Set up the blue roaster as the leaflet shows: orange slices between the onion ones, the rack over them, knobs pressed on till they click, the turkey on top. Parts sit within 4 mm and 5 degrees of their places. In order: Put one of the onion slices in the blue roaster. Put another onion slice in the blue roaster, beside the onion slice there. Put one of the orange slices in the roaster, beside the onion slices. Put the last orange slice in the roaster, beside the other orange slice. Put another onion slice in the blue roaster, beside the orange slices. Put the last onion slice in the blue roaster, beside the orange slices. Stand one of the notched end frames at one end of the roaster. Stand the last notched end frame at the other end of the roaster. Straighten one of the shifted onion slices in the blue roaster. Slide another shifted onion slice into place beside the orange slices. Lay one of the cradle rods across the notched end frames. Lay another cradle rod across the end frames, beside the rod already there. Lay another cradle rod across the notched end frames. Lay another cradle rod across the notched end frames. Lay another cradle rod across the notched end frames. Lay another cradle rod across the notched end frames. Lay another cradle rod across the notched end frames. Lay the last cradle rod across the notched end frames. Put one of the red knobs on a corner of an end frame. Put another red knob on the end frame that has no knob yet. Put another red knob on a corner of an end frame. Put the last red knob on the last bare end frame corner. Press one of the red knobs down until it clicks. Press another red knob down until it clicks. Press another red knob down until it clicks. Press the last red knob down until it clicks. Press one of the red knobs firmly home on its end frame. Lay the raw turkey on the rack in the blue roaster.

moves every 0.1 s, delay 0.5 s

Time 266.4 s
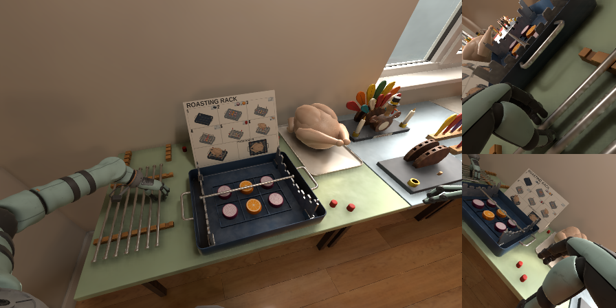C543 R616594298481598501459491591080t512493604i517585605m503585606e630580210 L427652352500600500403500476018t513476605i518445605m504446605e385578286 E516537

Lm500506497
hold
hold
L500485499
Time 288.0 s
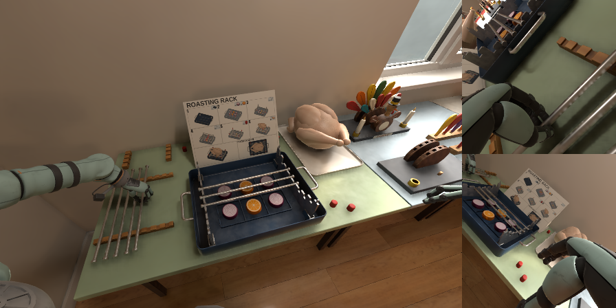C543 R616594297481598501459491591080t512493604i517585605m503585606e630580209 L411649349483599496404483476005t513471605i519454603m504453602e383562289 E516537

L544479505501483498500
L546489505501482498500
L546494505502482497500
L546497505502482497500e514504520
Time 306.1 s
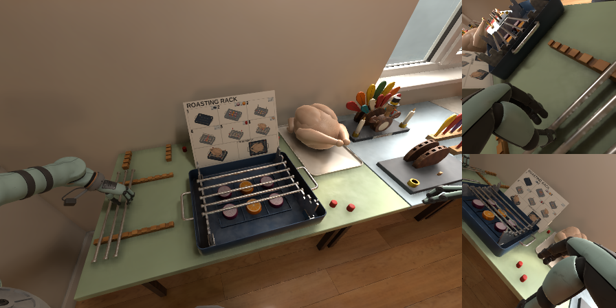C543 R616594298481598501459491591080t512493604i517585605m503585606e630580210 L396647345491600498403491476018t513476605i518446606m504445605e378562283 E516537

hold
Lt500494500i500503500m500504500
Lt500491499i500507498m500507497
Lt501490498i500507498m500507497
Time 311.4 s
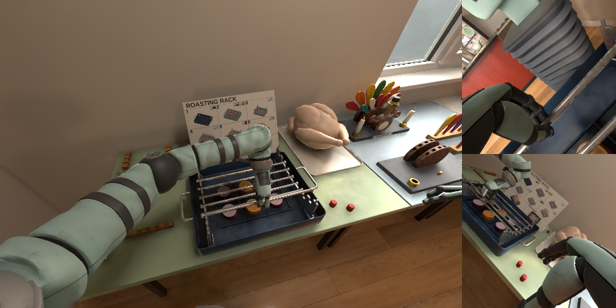C543 R616594297481598501459491591080t512493604i517585605m503585606e629580209 L520629331499600500479500598005t513470605i518452604m504453602e457577318 E516537

L498505499
L499500499
hold
hold
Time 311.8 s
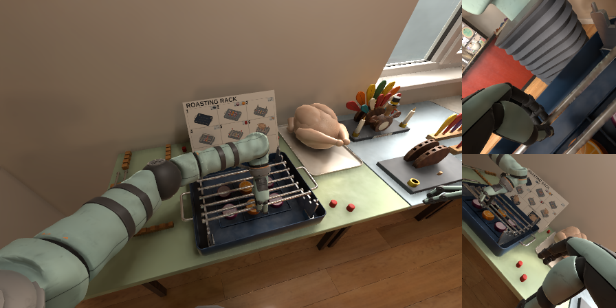C543 R616594297481598501459491591080t512493604i517585605m503585606e629580209 L520636331500600500480500598005t513470605i518452604m504453602e458581316 E516537

Lt500490497i500504498m500504498
L499498499t500497499i500502499m500501499
L499496499t500501500i500499500m500499500
L498491499t500501500i500499500m500499500
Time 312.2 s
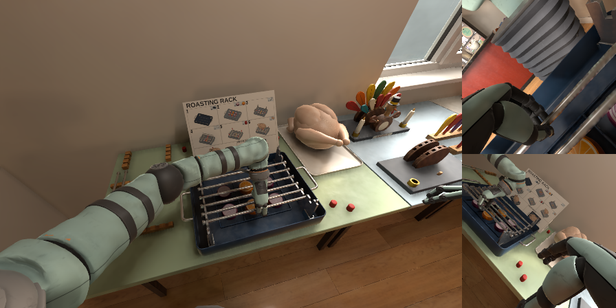C543 R616594297481598501459491591080t512493604i517585605m503585606e629580209 L520640331500600500480500598005t513470605i518452604m504453602e459582315 E516537

L496477499500499500500t500501500i500498500m500498500
L492465500500497500500t500502499i500497500m500497500
L476469501500492500500t500505500i500496501m500495502e465485510
L458479503500486500500
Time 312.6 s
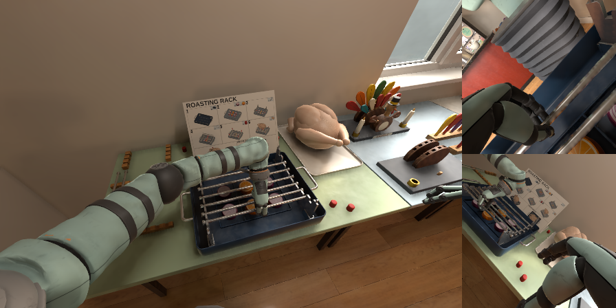C543 R616594297481598501459491591080t512493604i517585605m503585606e629580209 L520640331500600500480500598006t513471605i518452604m504452602e459582315 E516537

L448491504500483501500t500503500i499498501m499498502
L445500504500481501500i499498501m499499502
L445504504500481501500
L445505504500481501500i500499500m500499501
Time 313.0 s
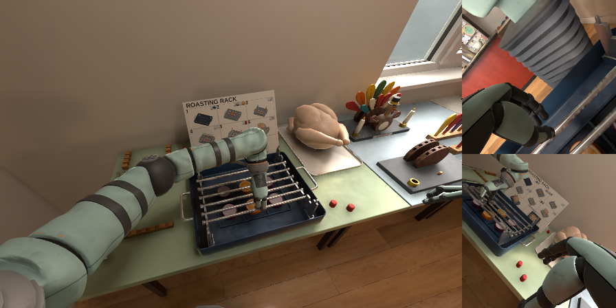C543 R616594297481598501459491591080t512493604i517585605m503585606e629580209 L517629331500600501476499597011t513473605i518449604m504450602e454578318 E516537

L445505504500481501500t500499500m500499500
L445505504500481501500
L445505504500482501500
L445505504500482501500
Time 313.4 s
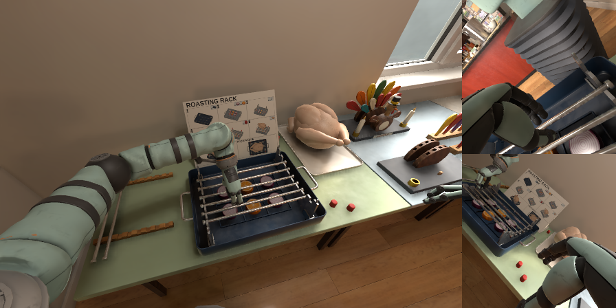C543 R616594297481598501459491591080t512493604i517585605m503585606e630580209 L498626333499600502454498589017t513476605i518446605m503446605e429576317 E516537

L446505504500481501500
L446505504500481501500
L446504504500482502500
L446504504501482502500
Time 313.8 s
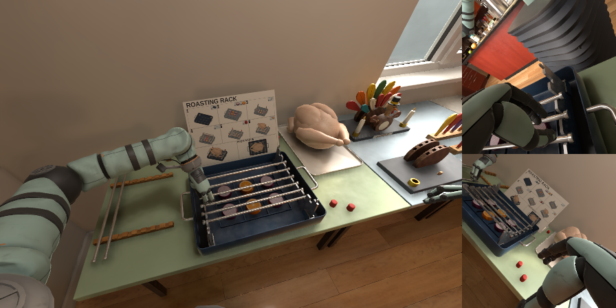C543 R616594297481598501459491591080t512493604i517585605m503585606e630580209 L474629335497600502430496572018t513476605i518445605m503445605e406575308 E516537

L446505504501481501500
L447505504501481501500
L447504503501481502500
L446504503500481501500e490486486
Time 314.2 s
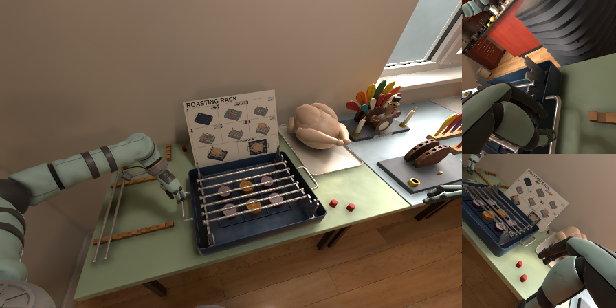C543 R616594297481598501459491591080t512493604i517585605m503585606e630580209 L447632338495600501411495546018t513476605i518445605m503445605e390570296 E516537

L446504504500482501500
L447505504501482502500
L449509503501482502500
L453513503501483502500
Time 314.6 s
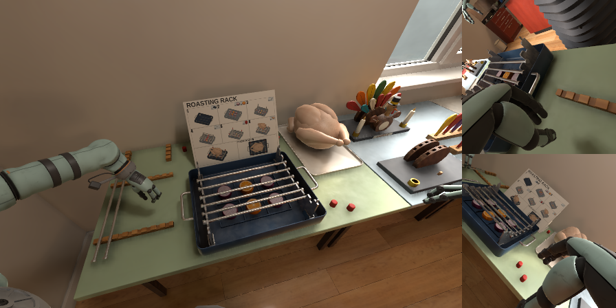C543 R616594298481598501459491591080t512493604i517585605m503585606e630580210 L424634340493600500402493518018t513476605i518445605m503445605e380564285 E516537

L470519502501490501500e501520497
L489521500500496501500e503523500
L498514499500499501500
hold
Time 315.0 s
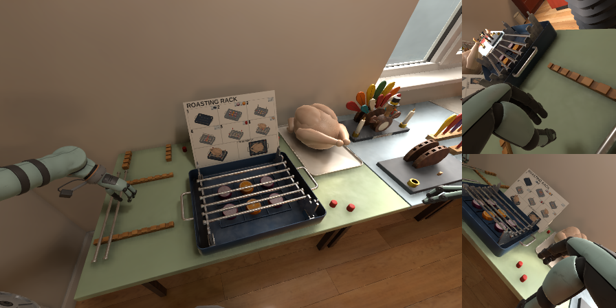C543 R616594298481598501459491591080t512493604i517585605m503585606e630580210 L400637342492600498401492490018t513476605i518445605m503445605e376560279 E516537

hold
L501498499
L500499500
L500504501
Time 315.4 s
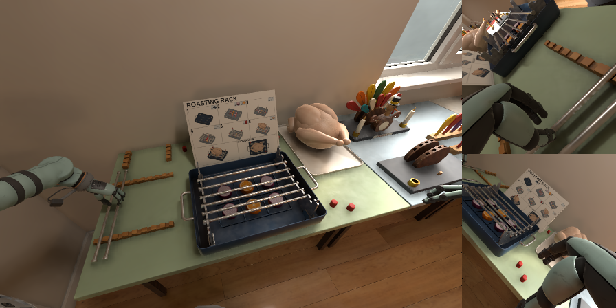C543 R616594298481598501459491591080t512493604i517585605m503585606e630580210 L389645343491600497403491476018t513476605i518445605m503445605e377566277 E516537

L501510502
L501512501
L500510499
L500506499
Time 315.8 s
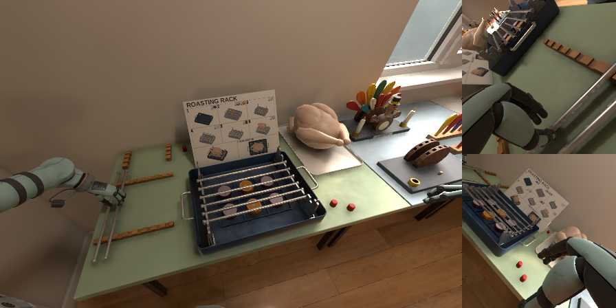C543 R616594298481598501459491591080t512493604i517585605m503585606e630580210 L389646343491600498403491476018t513476605i518445605m503445605e376567277 E516537

hold
hold
hold
Lt500491498i501505499m500506498
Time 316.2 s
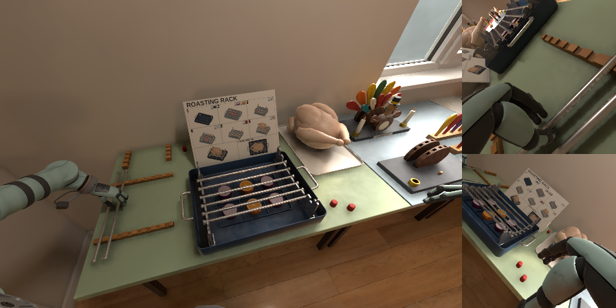C543 R616594298481598501459491591080t512493604i517585605m503585606e630580210 L389651344491600498403491477018t513476605i518445605m503445605e378571278 E516537

Lt500491499i500507498m500507497
Lt501492499i500507498m500507497
Lt501492499i500507498m500507497
Lt500489497i500507497m501506496
Lt500488497m501506497
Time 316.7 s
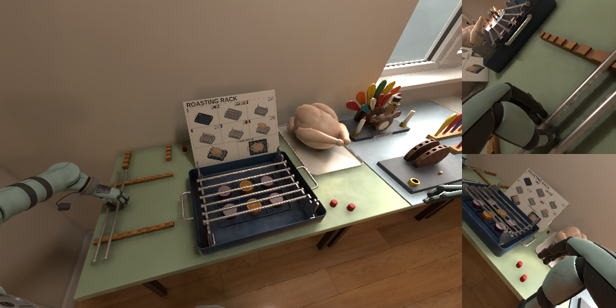C543 R616594298481598501459491591080t512493604i517585605m503585606e630580210 L389652344491600498403491477017t513475605i518446605m503445605e378572278 E516537

Li499506497
hold
hold
L501486499m500504498
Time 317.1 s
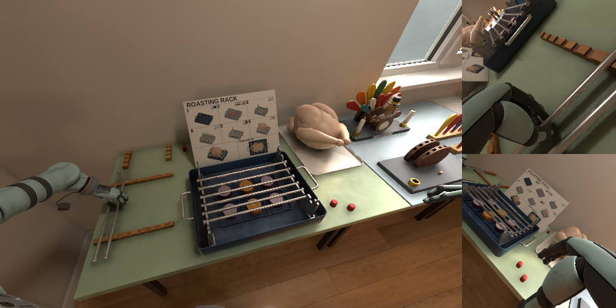C543 R616594298481598501459491591080t512493604i517585605m503585606e630580210 L389652344491600498403491477006t513471605i518452604m503452603e379572278 E516537

L502473499500499500500
L507460501500497500500
L515453503501494499500
L527456508501490499500
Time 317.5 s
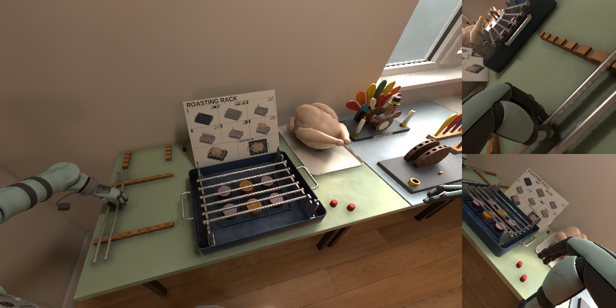C543 R616594297481598501459491591080t512493604i517585605m503585606e630580210 L389652344491600498403491477005t513471605i518453603m504453602e379572278 E516537

L537464511500487499500e500472503
L544475513500484498500e503480507
L548483515501482498500e504492509
Re500502501 L549487515502482498500e505498511
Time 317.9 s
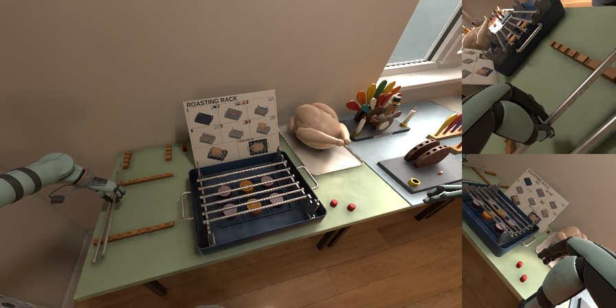C543 R616594297481598501459491591080t512493604i517585605m503585606e630580209 L391639344491600498404490473005t513471605i518453603m504453602e376565276 E516537

L549488515501482498500
L549487516501481498500
L550489514502481498500
L550488514502482499500
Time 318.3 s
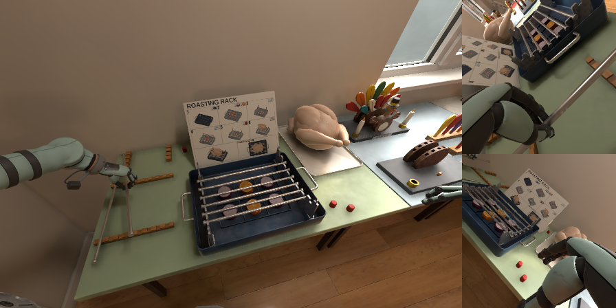C543 R616595298481598501459491591080t512493604i517585605m503585606e630581210 L408627350492600496412492453005t513471605i518453603m504453602e375553277 E516537

L550488515501482499500
L550488516502481498500
L549488516502481498500
L550488515502482499500
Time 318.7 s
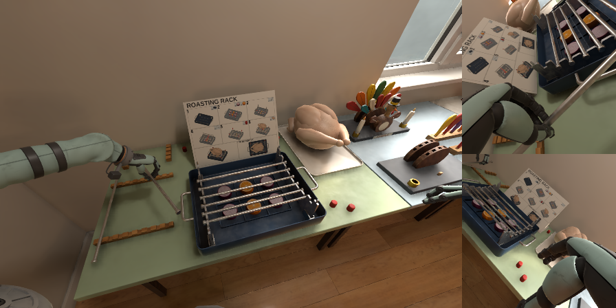C543 R616594298481598501459491591080t512493604i517585605m503585606e630580210 L427623356495600496426493433005t513471605i518453603m504453602e378553283 E516537

L550488515502482499500
L550488515502482499500
L549488515501482499500
L549488514501481499500
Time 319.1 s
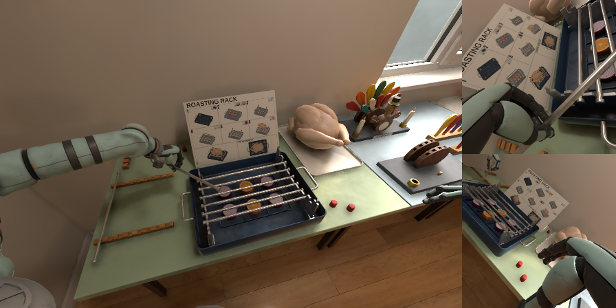C543 R616594298481598501459491591080t512493604i517585605m503585606e630580210 L451619364499600496451496413005t513471605i518453603m504453602e386558294 E516537

L549489514502481499500
L549489515502482499500
L548492514501482499500
L543506512501484500500
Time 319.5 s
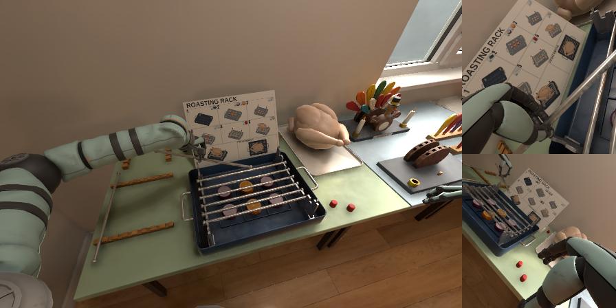C543 R616594297481598501459491591080t512493604i517585605m503585606e630580210 L473614371501600498476498403005t513471605i518453603m504453602e401566307 E516537

L535521509502487500500
L520526505501492500500
L506523501501497500500
L500513499
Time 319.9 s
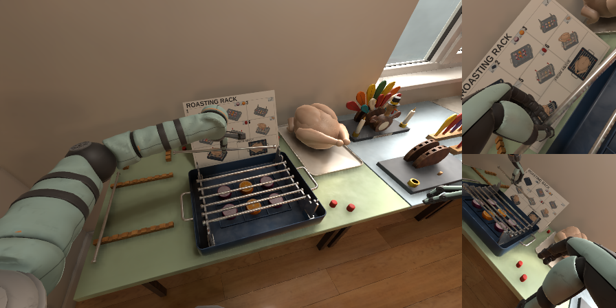C543 R616594297481598501459491591080t512493604i517585605m503585606e630580209 L492611377503600499501499400005t513471605i518453603m504453602e424568318 E516537

hold
hold
hold
L500508499500499500500
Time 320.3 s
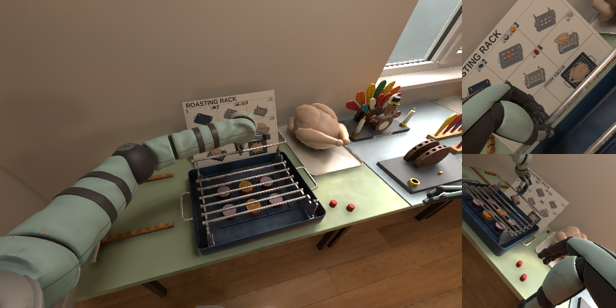C543 R616594297481598501459491591080t512493604i517585605m503585606e629580209 L507620382504600500521500402005t513471605i518453603m504453602e444572320 E516537

L499517499500498500500
L499519499500498500500
L499517500
L499516499
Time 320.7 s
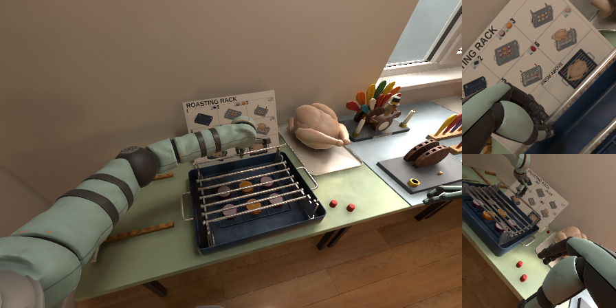C543 R616594297481598501459491591080t512493604i517585605m503585606e630580209 L507622382504600501521500402005t513471605i518453603m504453602e445574320 E516537

L498514499
L498508499
L499501498
L499500498
